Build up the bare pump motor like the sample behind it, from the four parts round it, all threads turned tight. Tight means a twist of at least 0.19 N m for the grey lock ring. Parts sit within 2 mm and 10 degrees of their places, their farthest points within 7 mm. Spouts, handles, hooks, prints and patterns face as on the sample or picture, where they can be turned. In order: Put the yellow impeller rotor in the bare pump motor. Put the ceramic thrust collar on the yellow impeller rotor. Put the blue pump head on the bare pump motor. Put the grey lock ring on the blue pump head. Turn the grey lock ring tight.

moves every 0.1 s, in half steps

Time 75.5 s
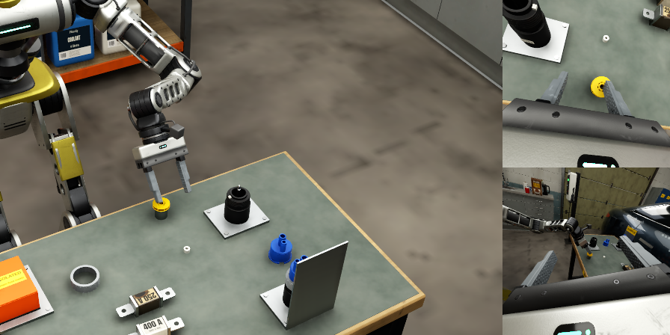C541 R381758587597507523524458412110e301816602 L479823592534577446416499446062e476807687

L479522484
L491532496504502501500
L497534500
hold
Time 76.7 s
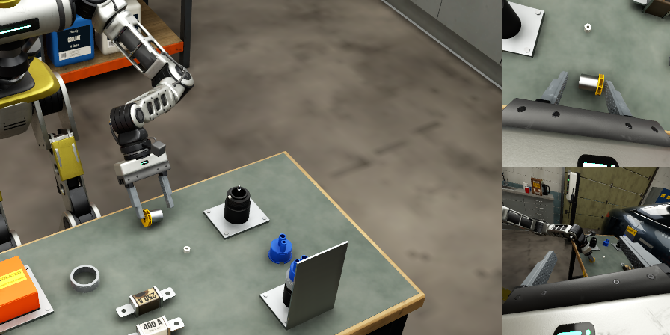C541 R381758587597507523524458412110e301816602 L470828585534579449416502446062e472806679

hold
L500500500
hold
hold
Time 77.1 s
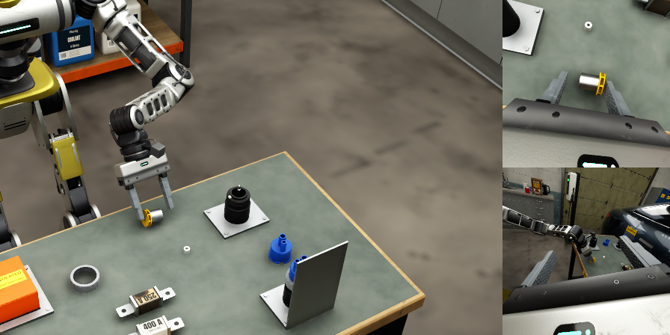C541 R381758587597507523524458412110e301815602 L470829585534579449416502447062e472806679

hold
hold
hold
hold
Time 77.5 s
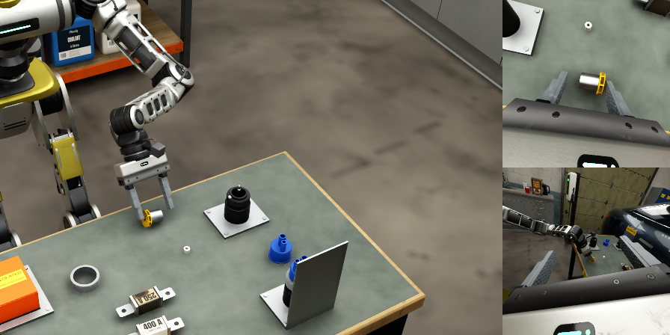C541 R381758587597507523524458412110e301815602 L470829585534579449415502447062e472806679

hold
hold
hold
hold
